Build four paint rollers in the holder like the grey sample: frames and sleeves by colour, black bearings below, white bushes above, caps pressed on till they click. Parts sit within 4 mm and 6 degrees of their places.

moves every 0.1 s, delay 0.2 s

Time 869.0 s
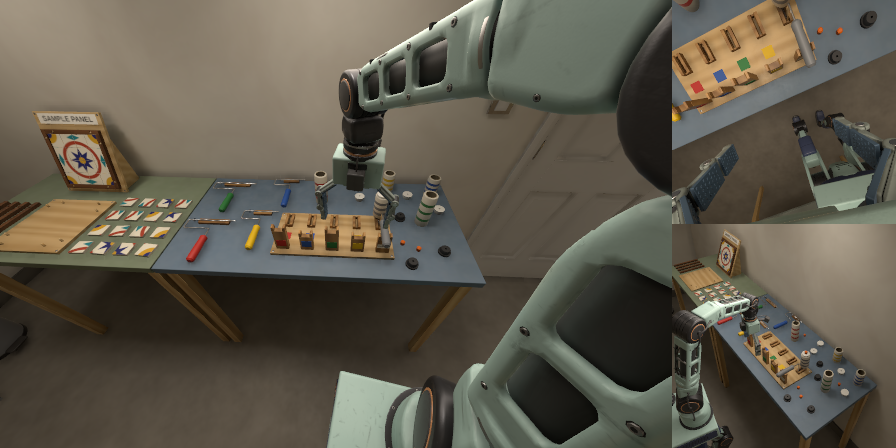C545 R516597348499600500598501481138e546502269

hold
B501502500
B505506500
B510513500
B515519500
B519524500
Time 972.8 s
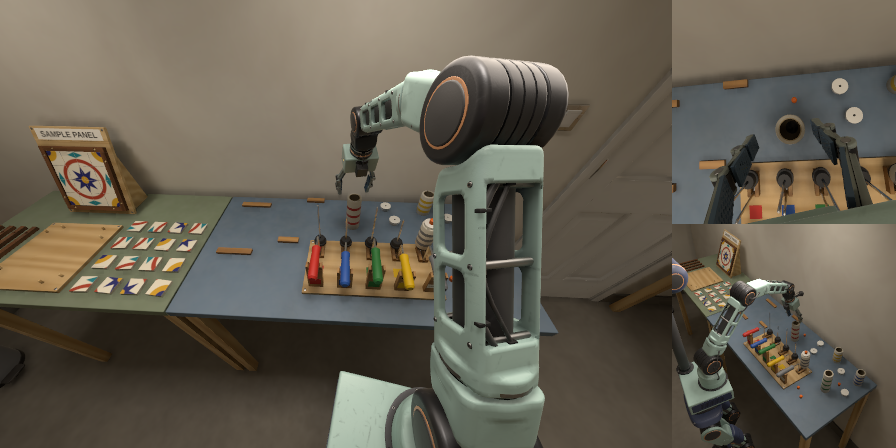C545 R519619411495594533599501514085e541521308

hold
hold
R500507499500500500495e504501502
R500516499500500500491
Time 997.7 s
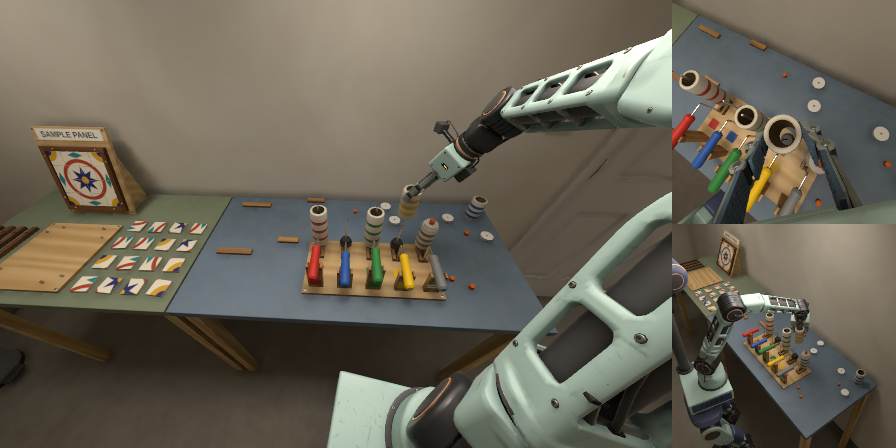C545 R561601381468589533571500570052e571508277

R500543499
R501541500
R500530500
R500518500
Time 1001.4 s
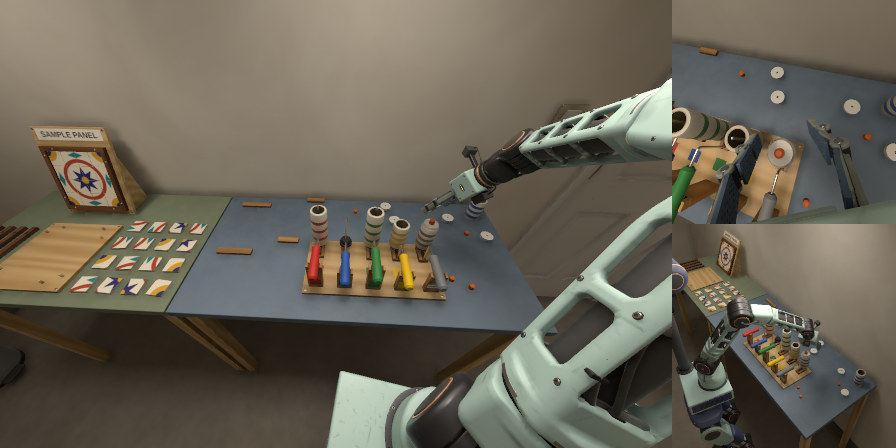C545 R586616387479587544590499544077e579512281

R544507520502519500500
R543508520502519500500
R541509522502520499505
R541510524502520499500
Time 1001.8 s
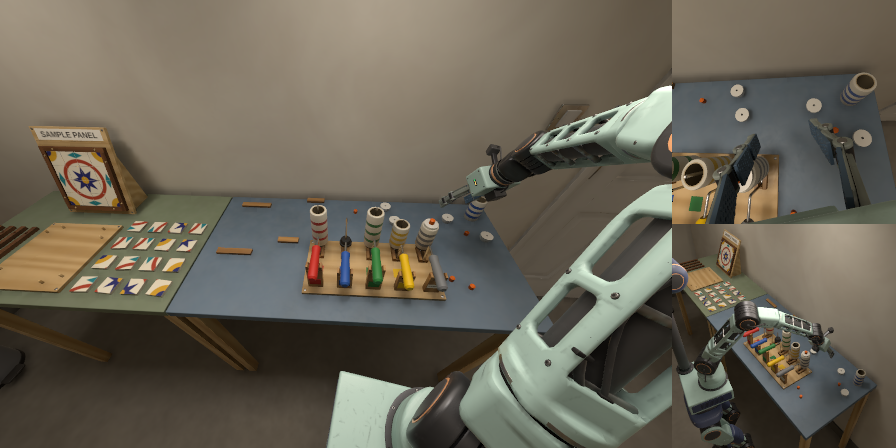C545 R603618394490586550598499520080e582516286

R540510525502519499500
R540510526502519500500
R539510527502519500500
R538512529502519499500
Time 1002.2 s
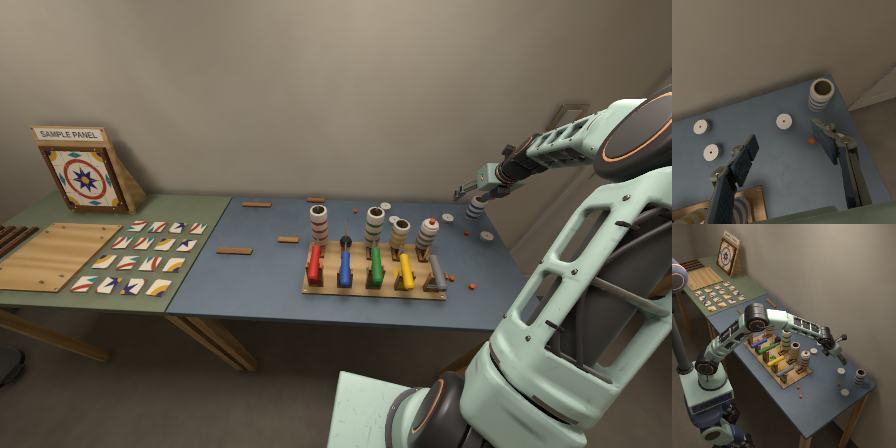C545 R623622406507585552599499488085e583523297

R537512530502519499500
R534513529502518499500
R530513526502516499500
R520511519502512499500
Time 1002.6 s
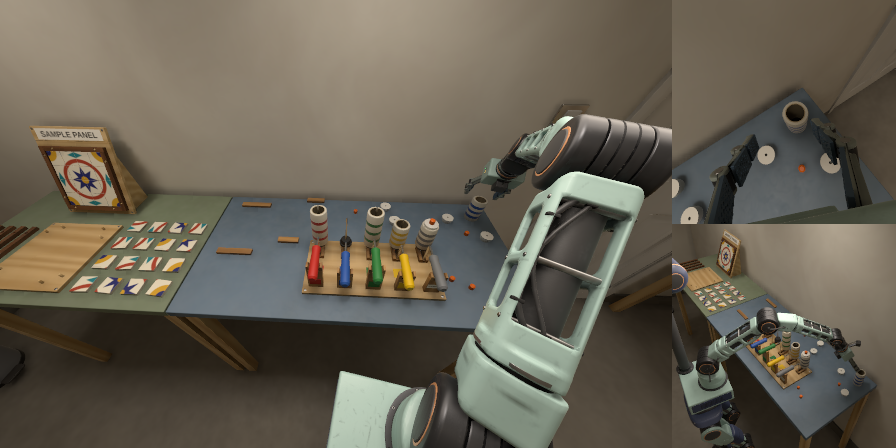C545 R639627419521584550592500460085e583535311

R511509512501507499500
R505505506
hold
hold
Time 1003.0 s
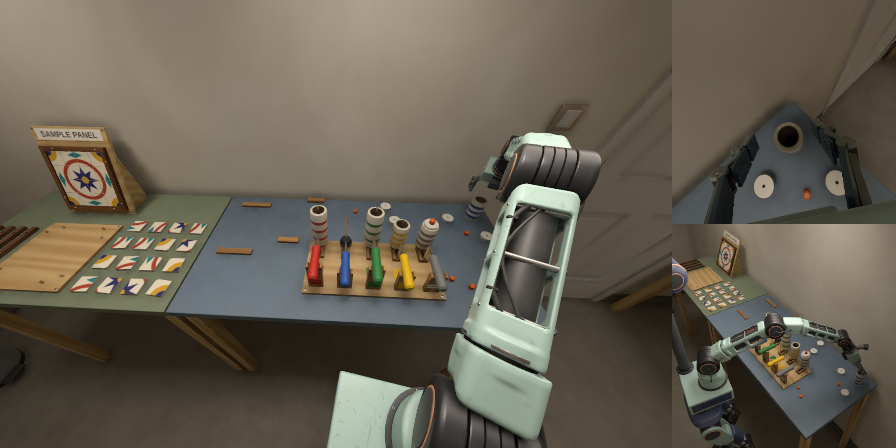C545 R647632426529583547585500447085e582548321

hold
R500509499500500500496
R501517499501500500491
R501523499
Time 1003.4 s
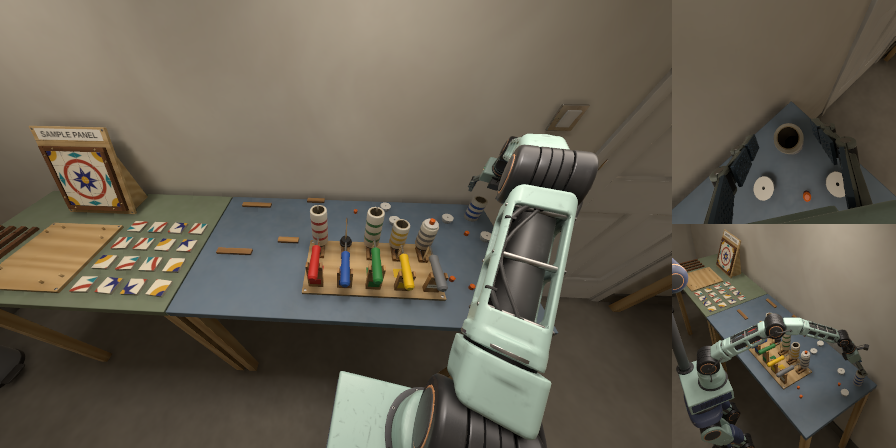C545 R647632426529583547585500447085e582548322

R500523499
R500521500500501501497
R500516500
R500509500500500500500
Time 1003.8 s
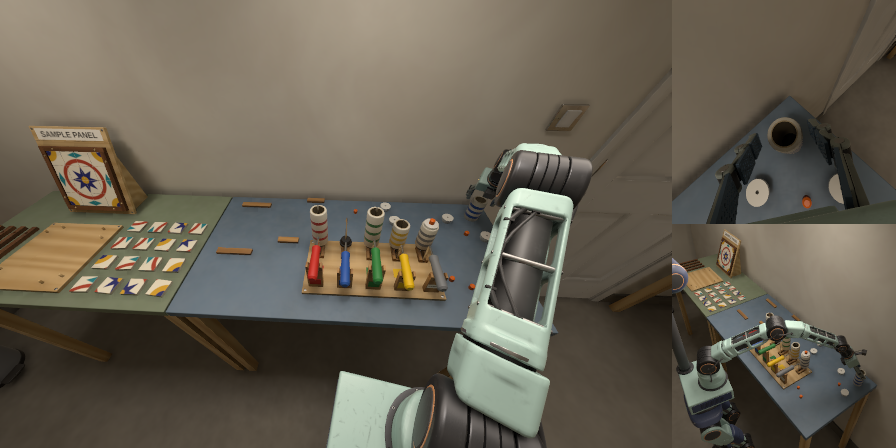C545 R647642426529583548585501447074e583551323

hold
hold
R500500500500500500493
hold
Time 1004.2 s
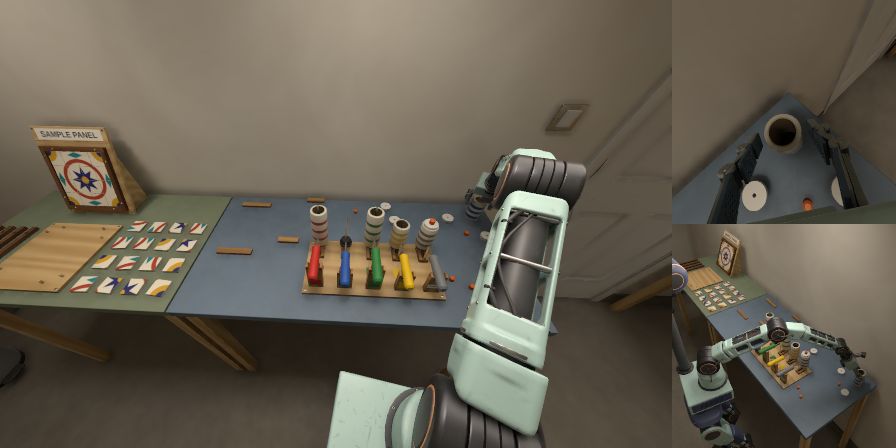C545 R647645426529583548584501446073e583553324

hold
hold
R500499500500500500483
hold
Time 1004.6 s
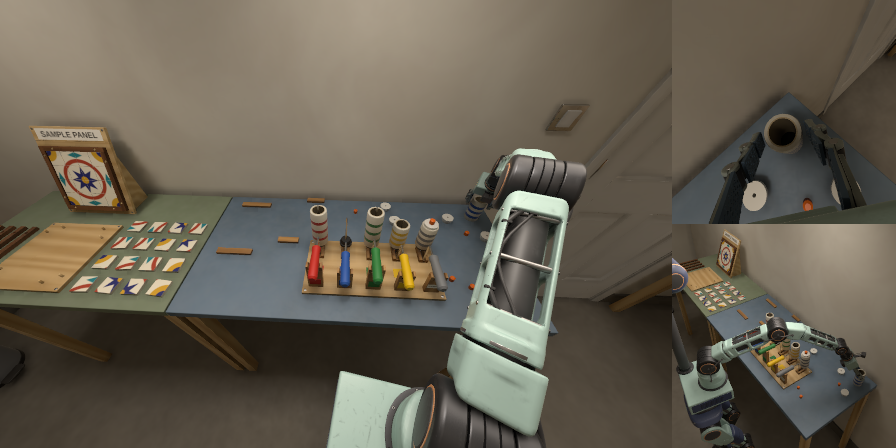C545 R647645426529583548584501446066e583553324

R500500500
hold
hold
hold
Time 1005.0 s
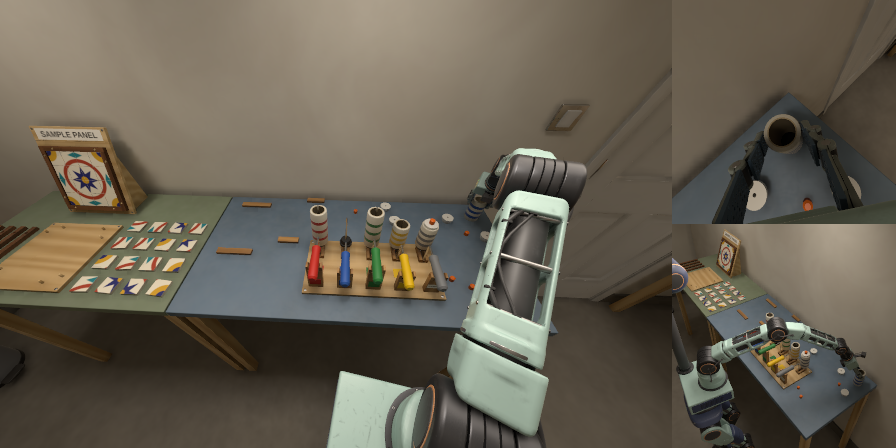C545 R647645426529583548584501446053e583553324

R492492503500499500500
R482483506500498500500
R468476510500497500500
R458476512499495500500
R453478513499494500500
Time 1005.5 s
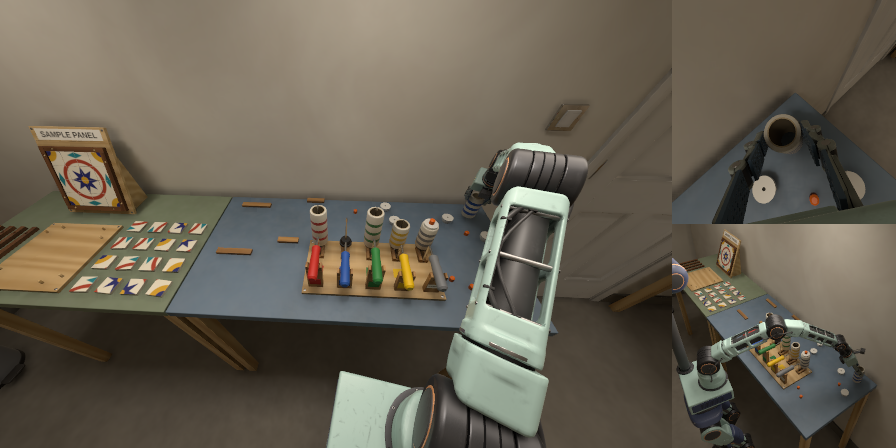C545 R642640427528583549585501448053e581550323

R451480512500495500500
R451482509500495500500
R450482507500494500500
R449483505500493500500
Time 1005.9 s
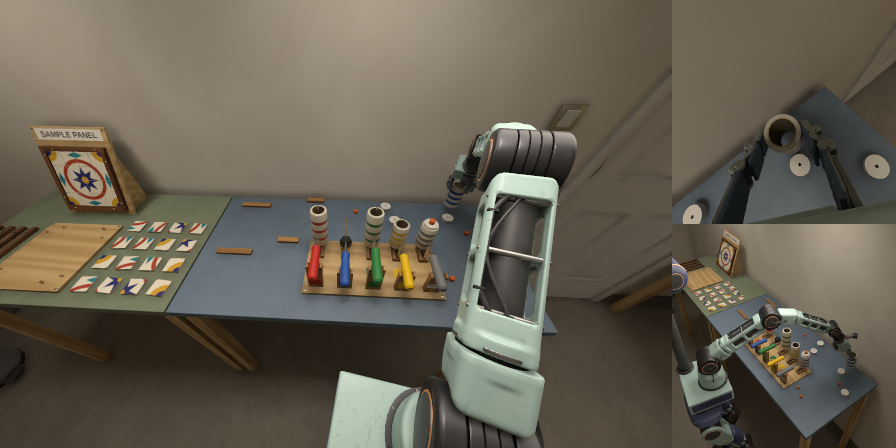C545 R621631432525583550589501455053e571542323

R448483503500493501500
R450484500500494501500
R449484498500494500500
R449485494499493500500
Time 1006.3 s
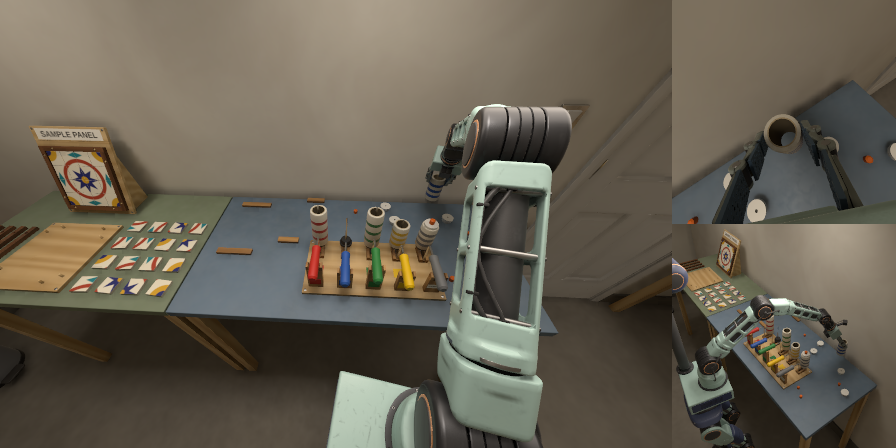C545 R599623434519583553593501464053e561534319

R449484491499493500500
R450484488500493501500
R451485486500493501500
R452486483500493500500
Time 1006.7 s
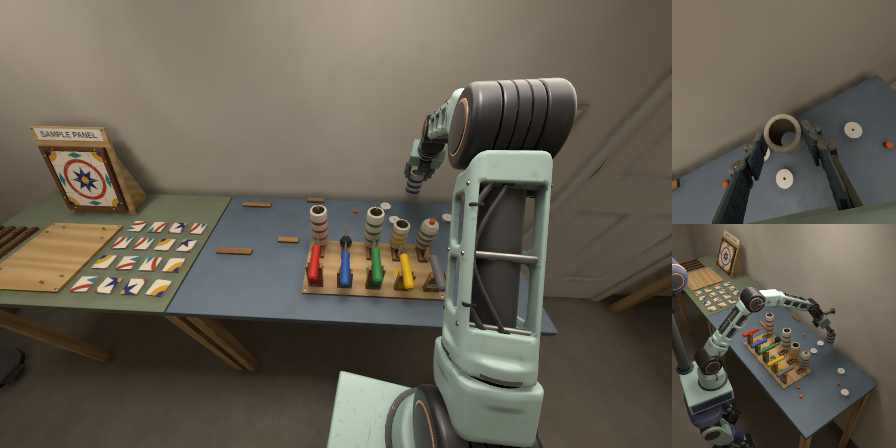C545 R576616430514583554596501474053e551526313

R452485479499493500500
R455485476499494500500
R457485474499494501500
R457485471500493500500
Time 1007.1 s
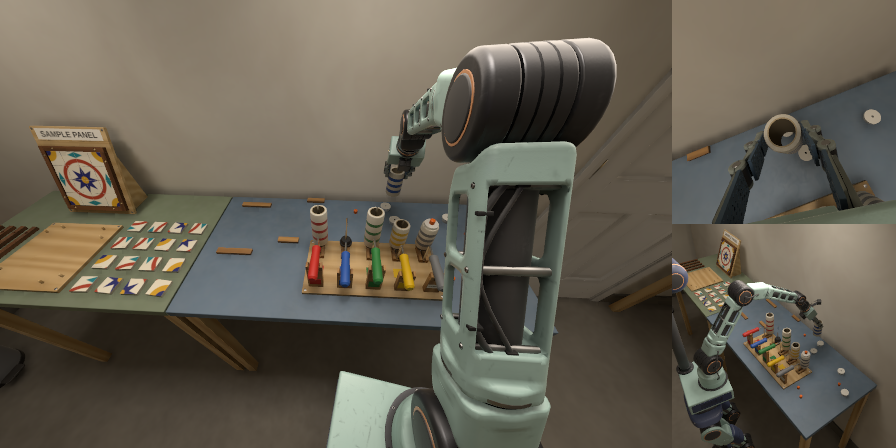C545 R556610422509583556599501484053e544517304

R459485469500493500500
R459485466499494500500
R461485465499494501500
R464487464499494501500
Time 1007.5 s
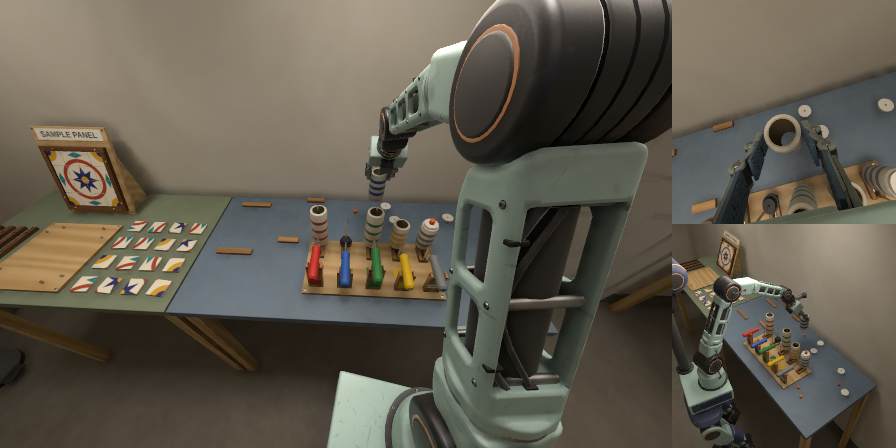C545 R537603408503582557600501494053e539510290

R466490462499494500500
R469496463500494500500
R471502465500495500500
R478510472499496500500
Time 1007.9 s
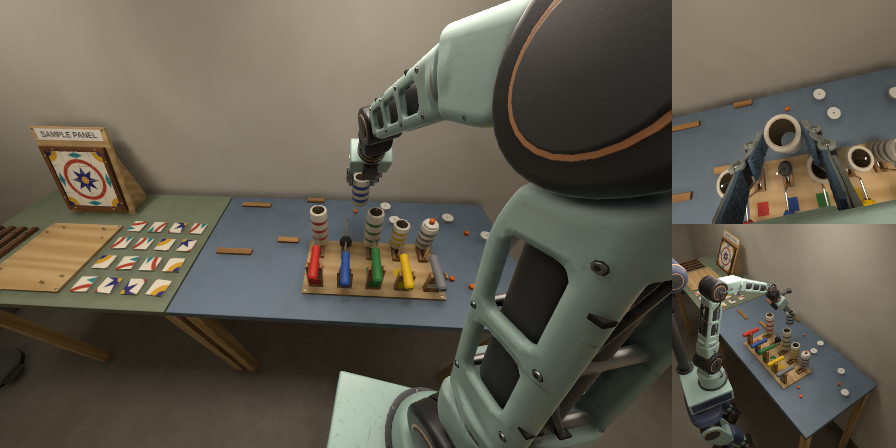C545 R524599394499583556600501501053e538504276

R485519480499497500500
R491530489
R496538495
R499545498
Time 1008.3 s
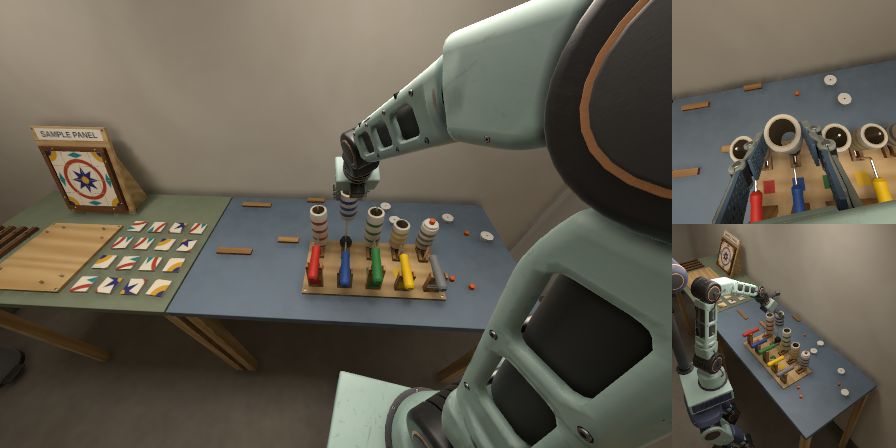C545 R514604381495583556600501508053e539502268

R500545499
R500533500
R500520500
R500509499
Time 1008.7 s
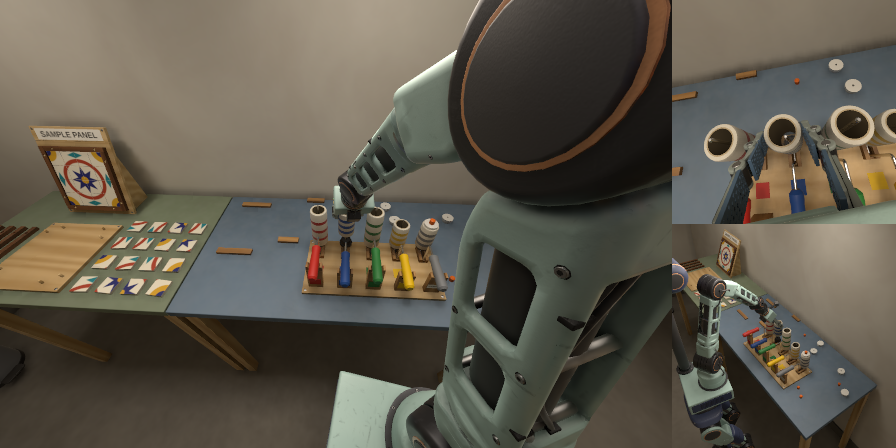C545 R513623380495583556600501508053e533505276

hold
hold
hold
R500500500
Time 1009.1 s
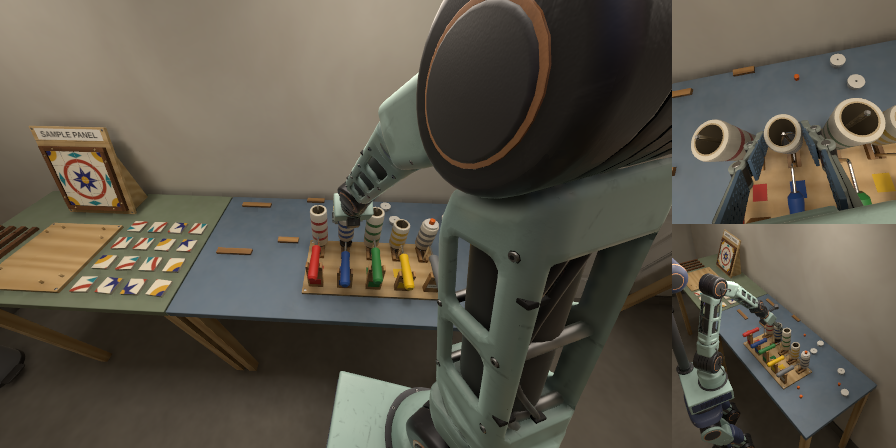C545 R513626380495583556600501508053e530506280

R500503500
R500505500
R500505501
R500505501
R500506500
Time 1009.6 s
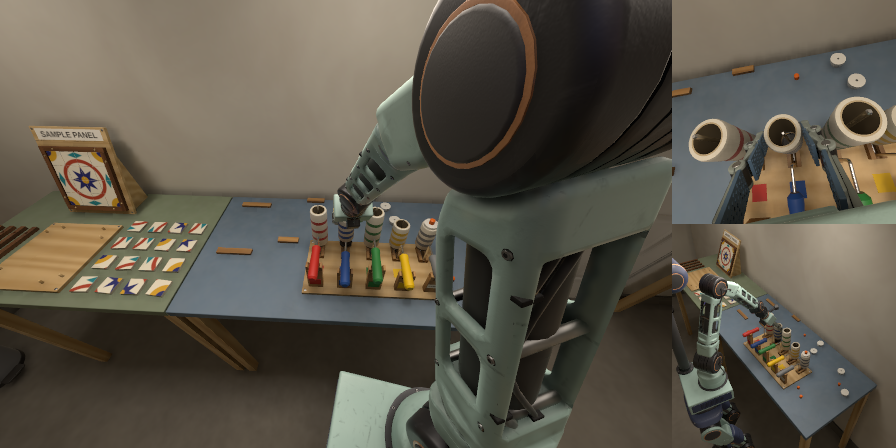C545 R513627380495583556600501508053e529507280

R500506499
R500505500
R500505500
R501506500
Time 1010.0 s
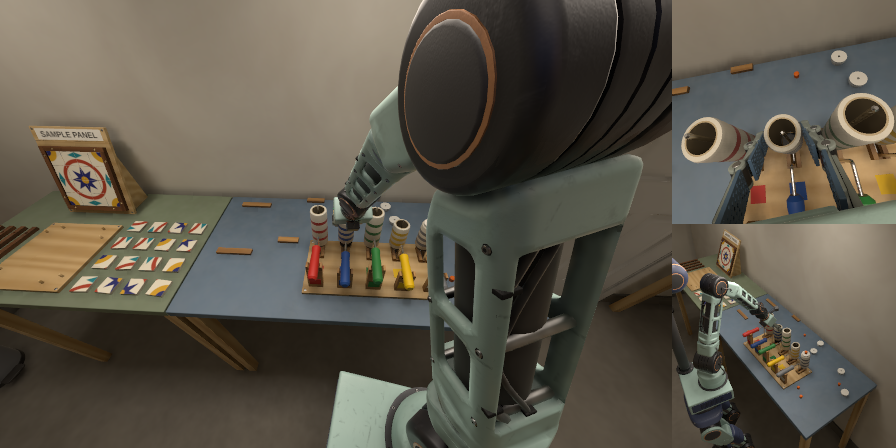C545 R513630380495583556600501508053e528508282

R501506500
R500506500
R500506500
R500505499
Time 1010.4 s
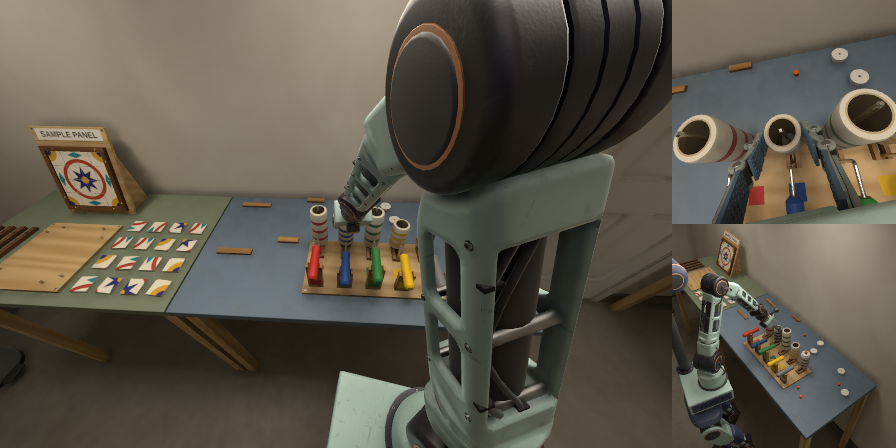C545 R513632380495583556600501508053e526508283

hold
R500504499
hold
R500500500500500500500
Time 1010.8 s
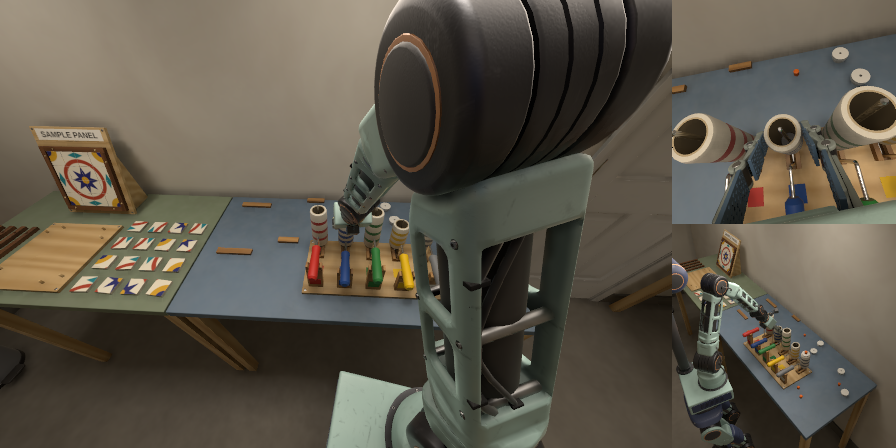C545 R513633380495582557600501508053e525509284

hold
hold
hold
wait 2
R500500500499500500521
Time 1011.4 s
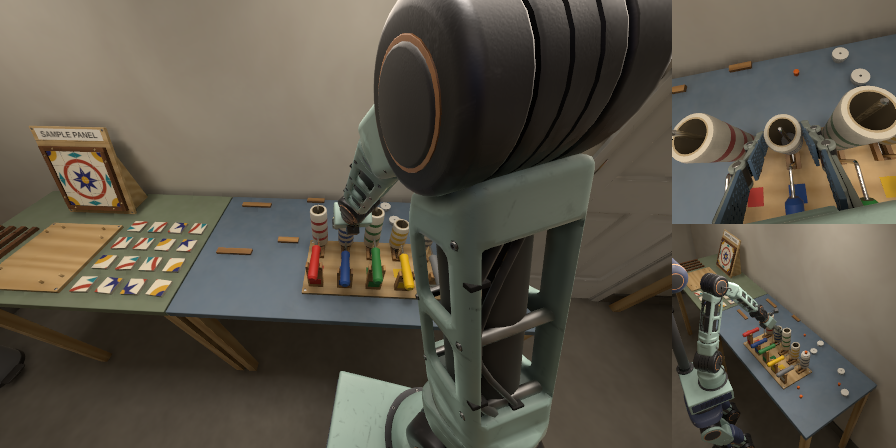C545 R513633380495582557600501508053e525509283

hold
hold
hold
hold
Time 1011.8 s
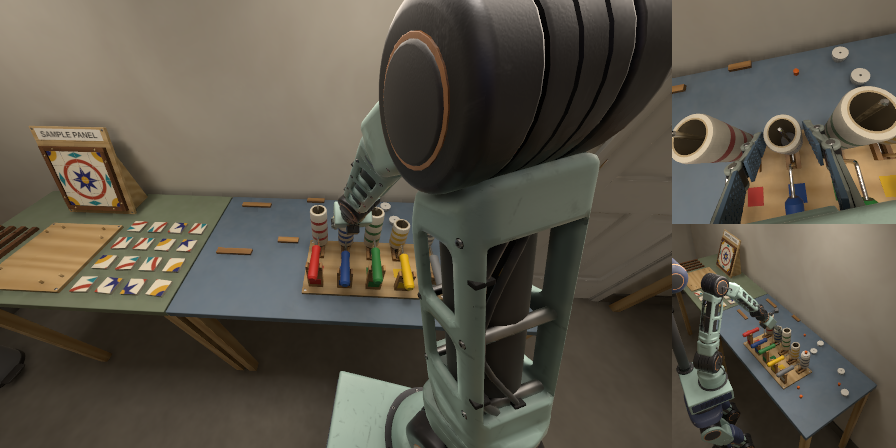C545 R513633380495583556600501508067e525509284

hold
R500498500
R500487500
R500476500
R501469501
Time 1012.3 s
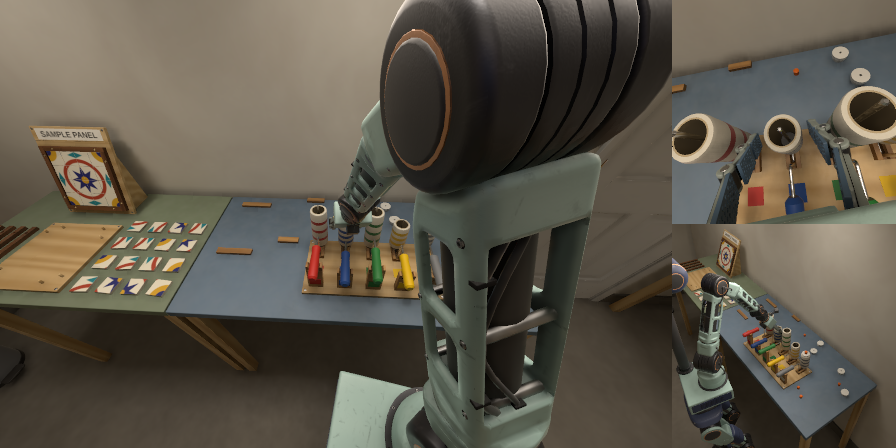C545 R513633380495583556600501508075e526509283

R501468505499500500500
R502474512498500500500
R503483519497500500500
R506495529496501500500
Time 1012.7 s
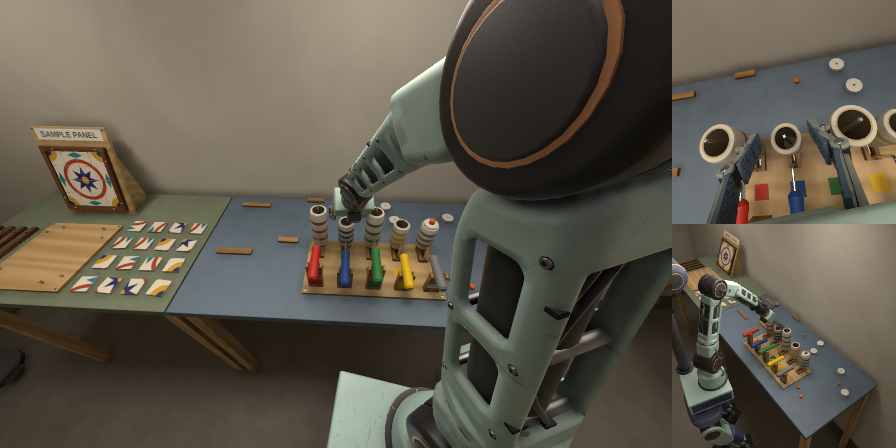C545 R513621381495583556600501508075e534505277

R510503537494502500500
R515512541493502500500
R520517541493502500500
R525521538493502500500
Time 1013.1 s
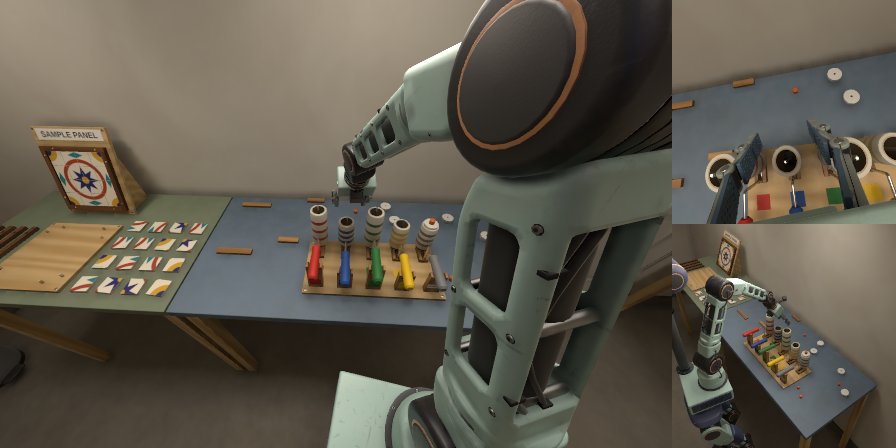C545 R516617393496587550600501506075e536508286

R530522534492502500500
R535523529492502500500
R537523524492502500500
R541523518492503500500
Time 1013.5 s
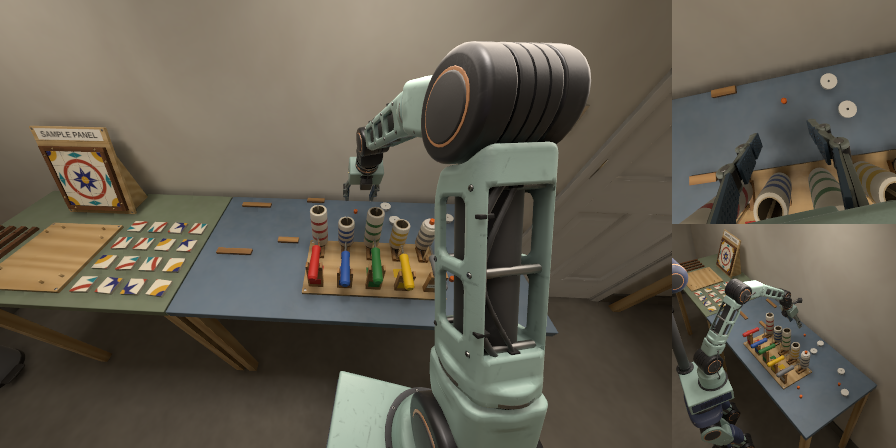C545 R526626409498592539600501503075e540519306

R543523512493503500500
R544524506494502499500
R543524502494502499500
R541524500494502500500
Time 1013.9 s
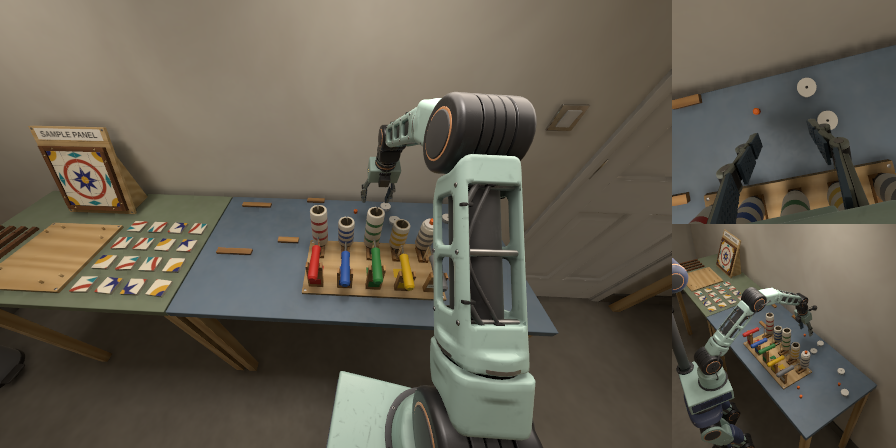C545 R544636418499596526600502499075e548532319

R534522498495501500500
R523517497
R511511498499501499500
R504506499
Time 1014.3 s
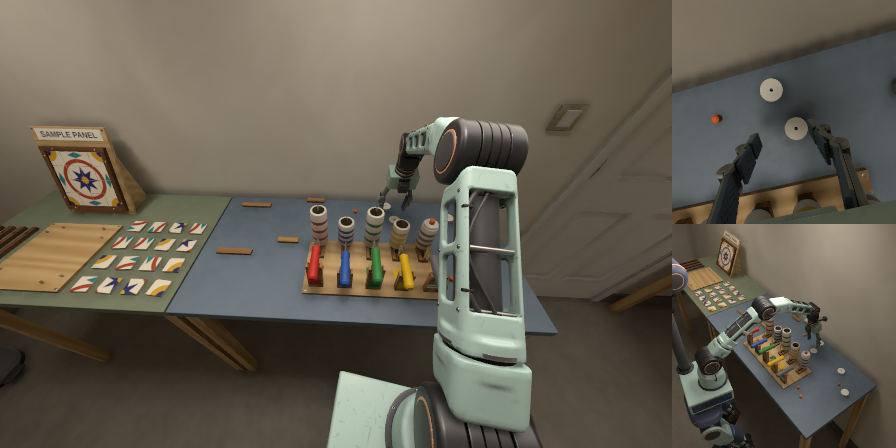C545 R559645418499598518600501497075e556541326

R501502500500500500500
R500500500
hold
R499502500500500500495
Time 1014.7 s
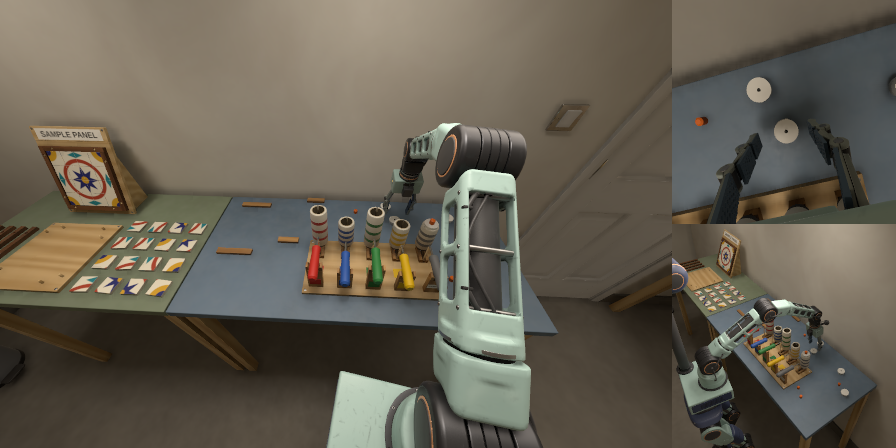C545 R564649418500599516600501496075e558543327

R500509500
R501516500500500500490
R501520500
R500518500
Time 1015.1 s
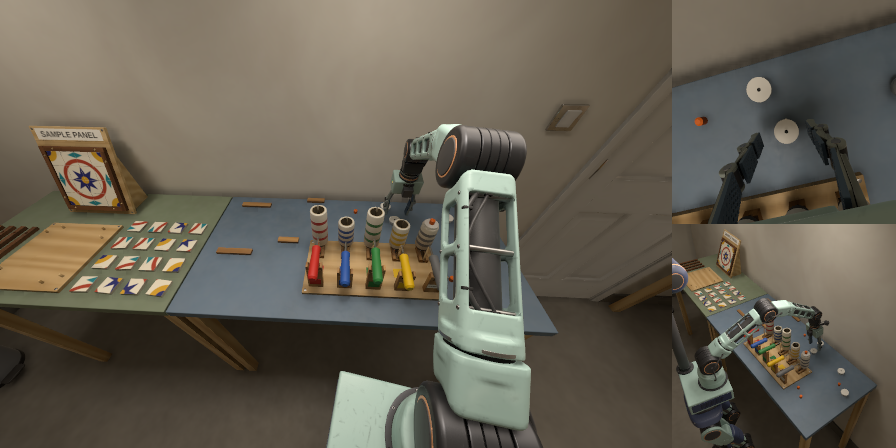C545 R564650418500599517600501496070e558544327

R500512500
R500507500
hold
hold
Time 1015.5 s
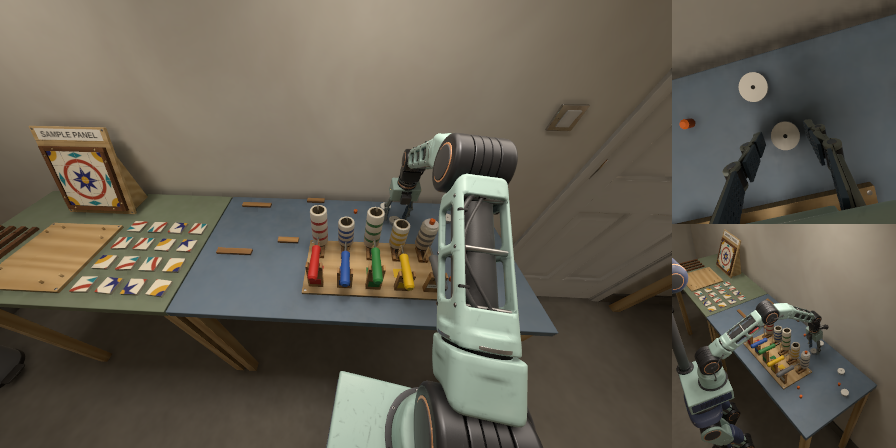C545 R564658418500599516600501496064e558547329

R500500500501500500492
hold
hold
hold
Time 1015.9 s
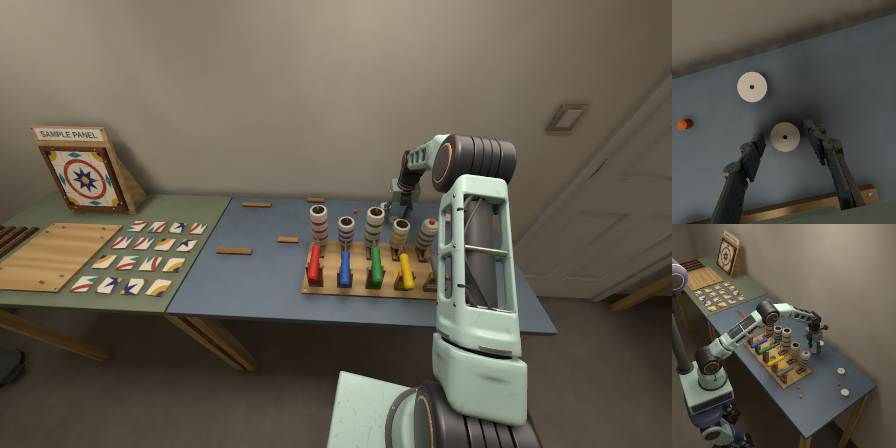C545 R564659418500599517600501496063e558547329

R500499500500500500477
hold
R500500500
hold
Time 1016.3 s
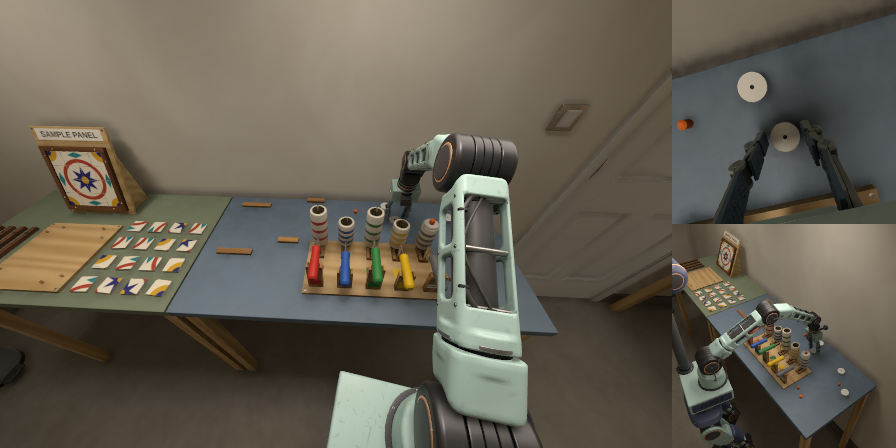C545 R564659418500598517600501496050e558547329

hold
hold
hold
hold
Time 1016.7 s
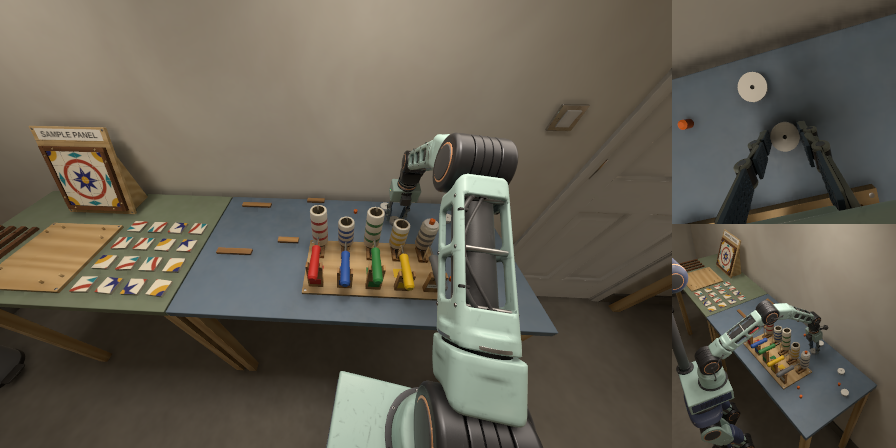C545 R564659418500598517600501496044e558547329

R500489500
R499476500
R498462498
R496455495
R493453492499499500500
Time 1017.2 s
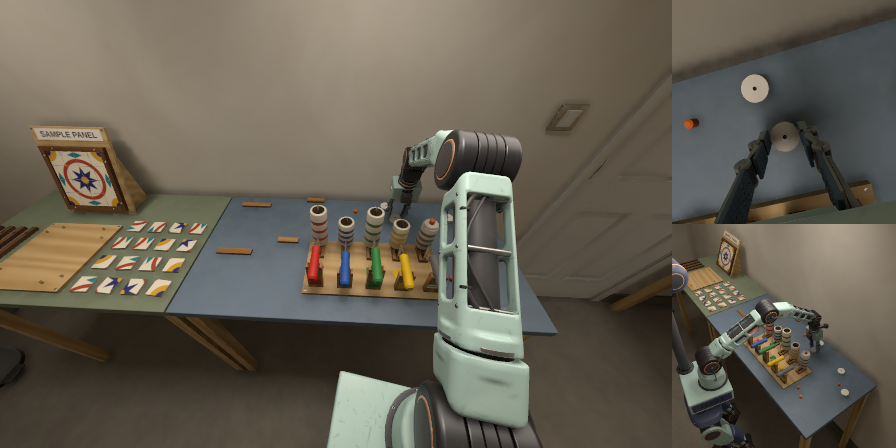C545 R564654418500598518600501496043e558544327

R491452490
R488454486499499500500
R485457482499498500500
R482460478500498500500
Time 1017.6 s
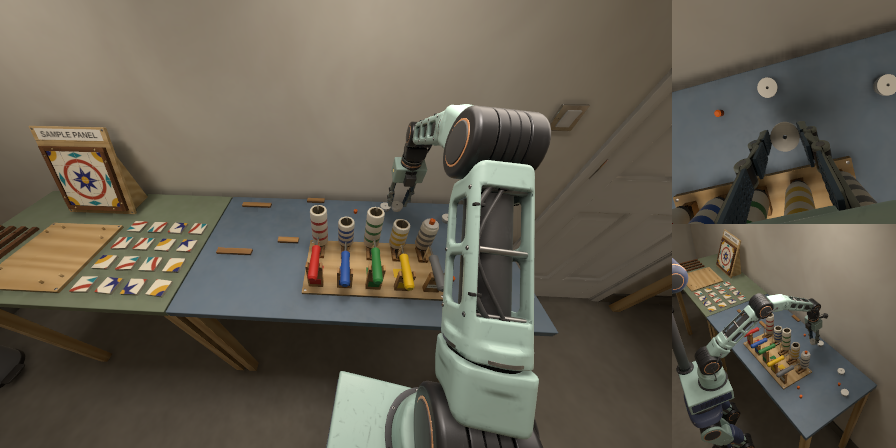C545 R562636415500598518600501497043e556534320

R480464475500498500500
R477468472499497500500
R474471470499496500500
R473473468499497500500
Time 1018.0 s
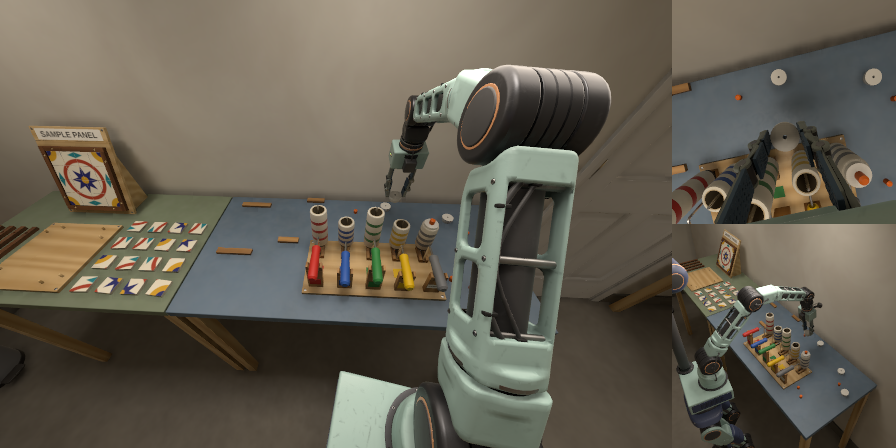C545 R554616405499598518600501500043e552521308

R474474467499497500500
R475476469499497501500
R478480474499497501500
R484485481
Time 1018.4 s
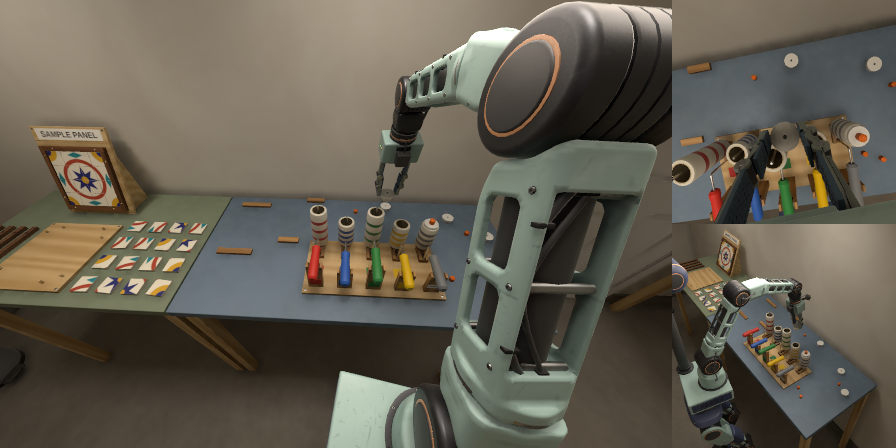C545 R543604391499598518600500505043e548511294

R490491488499499500500
R496496495
R499500499
hold
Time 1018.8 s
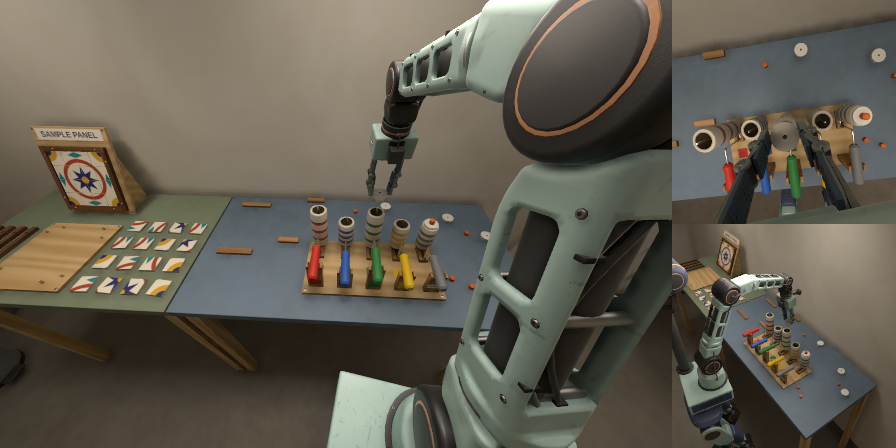C545 R536597382498598517600501508043e546507285

hold
R501509500
R501518500501500500500
R501520500
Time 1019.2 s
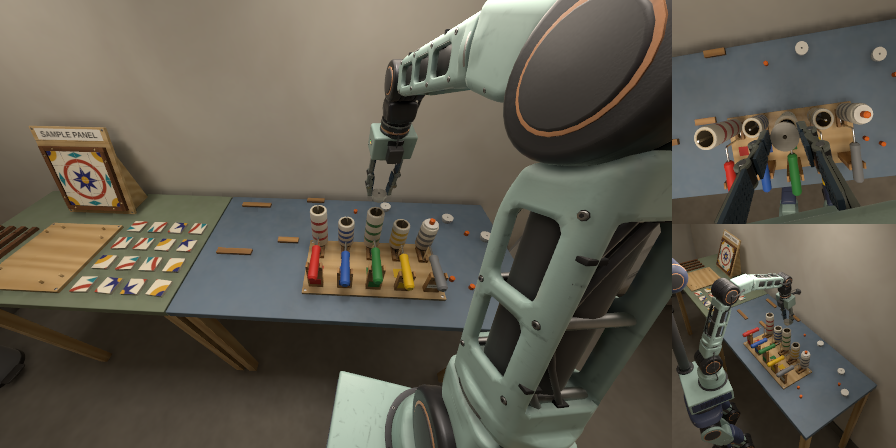C545 R535597382498599517600501508043e546507285

R501517500
R500516500
R500516500
R500514500
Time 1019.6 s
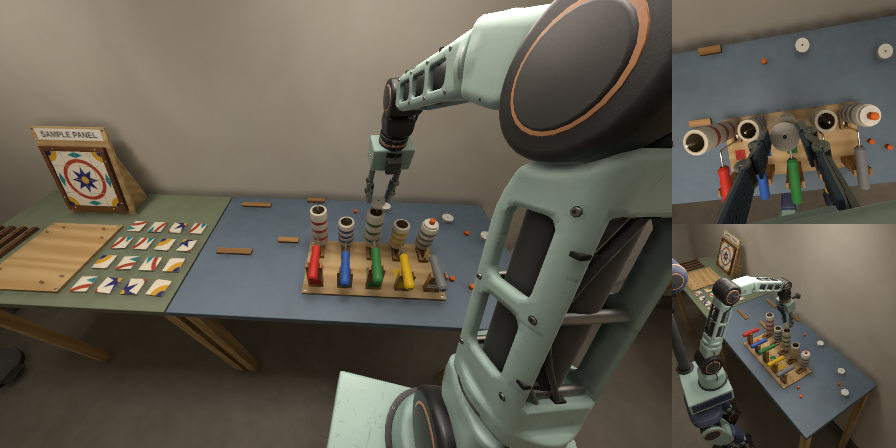C545 R536604382498598517600501508043e546508287

R500513500
R500513500
R500512500
hold
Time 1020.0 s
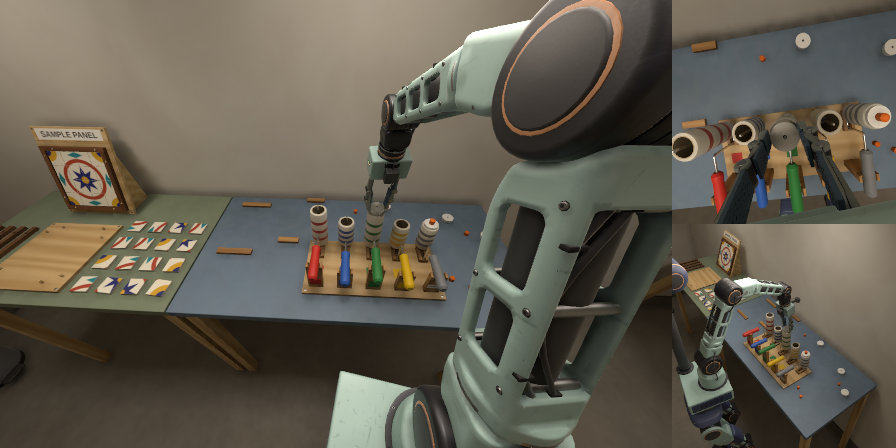C545 R536611382498598517600501508043e546509289

R500503499
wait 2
R500501500
R500499500500500500500
hold
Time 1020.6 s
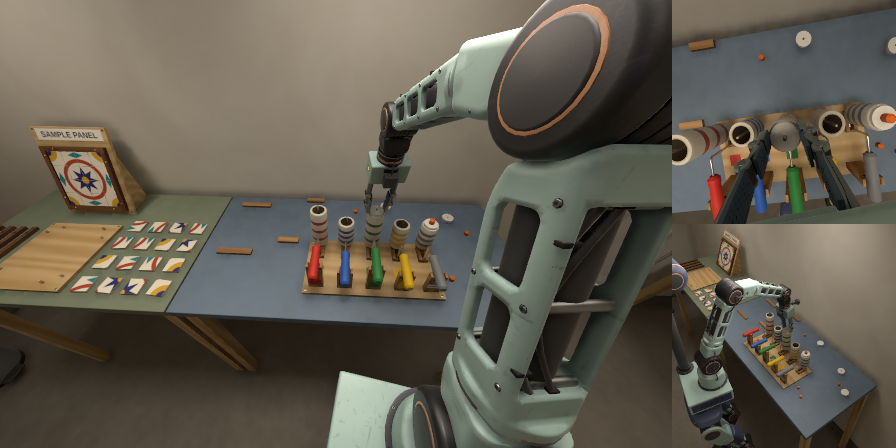C545 R536613382498598518600501508043e546509290

R500499500500500500520
hold
hold
hold
hold
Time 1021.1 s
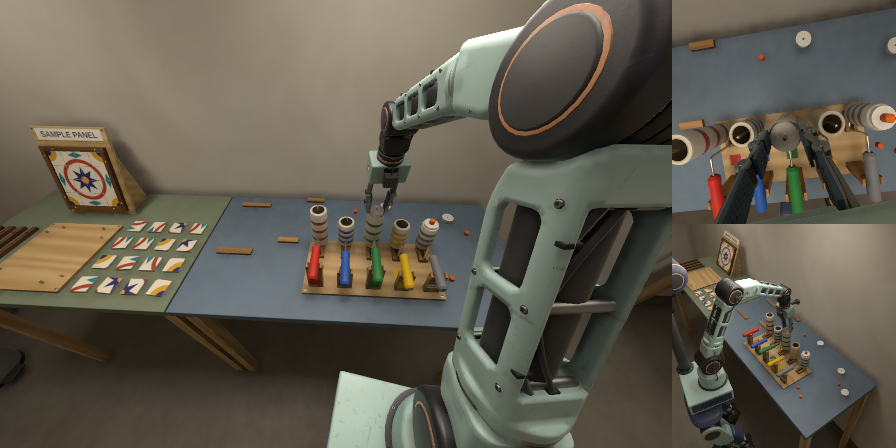C545 R536613382498598518600501508043e546509289

hold
hold
hold
R500499501
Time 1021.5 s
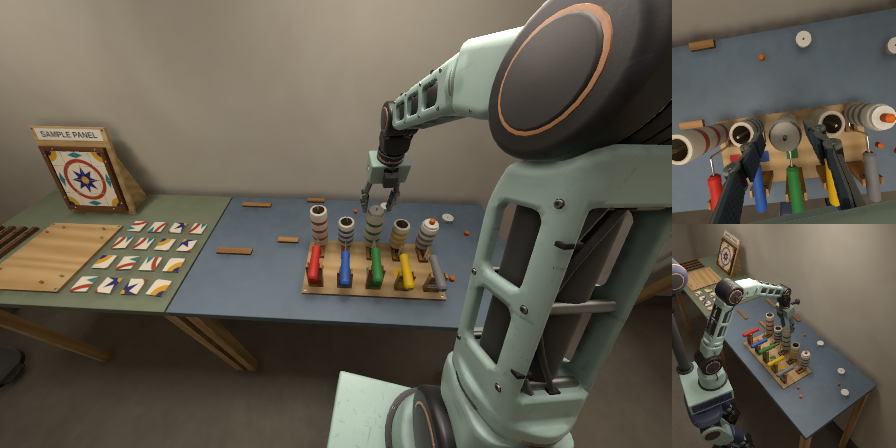C545 R536613382498598518600501508064e546509289

R500495506501500500500
R500493514502501500500
R500500527503501500500
R501511538504502500503
R504520546506503500500
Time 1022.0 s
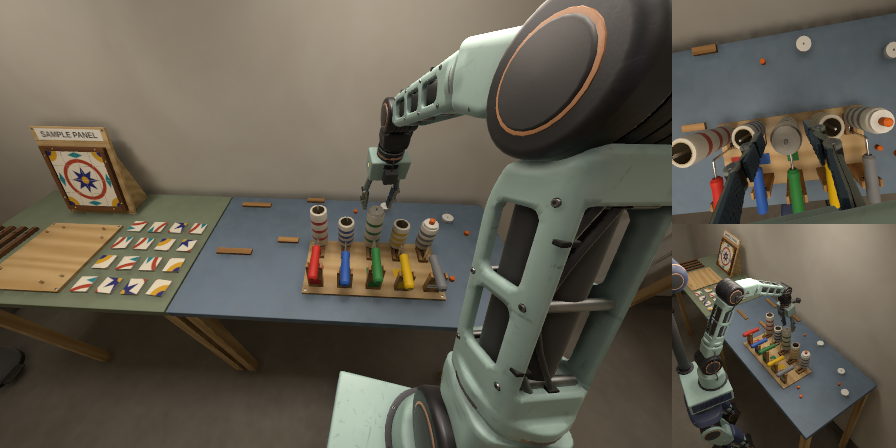C545 R536611385498598519600501508064e546509290

R507524546507502500504
R511527545507502500500
R515529545507503500504
R518529543507503500500
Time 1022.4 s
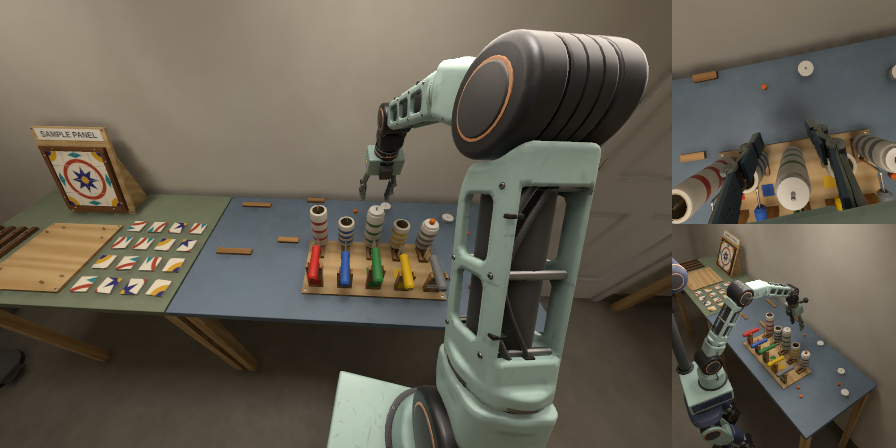C545 R537618403498597526600500504071e546517303

R521530541507503500500
R524530539507502500500
R527531537507502500500
R527530532506502500500
